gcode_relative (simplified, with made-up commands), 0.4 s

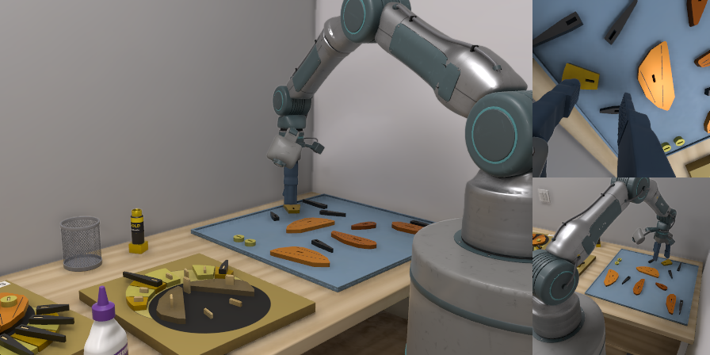R 703 4 56, -8 6 -99, -87 48 10, 62. Base. Camera -566 756 472, 86 -46 -24, -47 -88 0

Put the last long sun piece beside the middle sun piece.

G91 G1 X19.5 Y-27.9 Z-16.4 A0.0 B0.1 C-3.1 S62.2
